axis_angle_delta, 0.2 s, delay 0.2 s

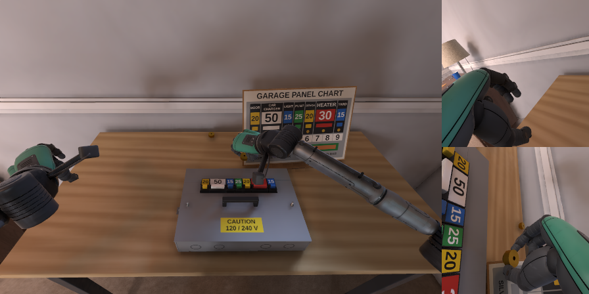R 579 -114 99, 42 -17 -89, 56 82 10, 11, tips 15 29 124, 16 65 125, 6 45 63, -11 43 56, -22 42 51. L 467 359 196, 52 16 -84, -57 -66 -48, 48, tips 15 -15 124, 24 -78 125, 6 -78 125, -10 -40 66, -21 -39 60. Base. Camera 123 -5 553, 74 -5 -67, -6 -100 0

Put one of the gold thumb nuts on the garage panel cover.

right position: -9.1 -6.0 2.5; rotation: -0.04 0.17 0.98 15.8; gripper: 0.0; thumb: 0.1 1.5 -0.5; index: 0.2 -1.3 -0.4; middle: 0.0 0.0 0.0; ring: 0.0 0.0 0.0; little: 0.0 0.0 0.0
left position: 0.0 0.0 0.0; rotation: 0.76 -0.10 0.64 0.1; gripper: 4.8; thumb: 0.0 0.0 0.0; index: 0.0 0.1 0.0; middle: 0.0 0.0 0.0; ring: 0.0 0.0 0.0; little: 0.0 0.0 -0.1
base: 0.0 0.0 0.0
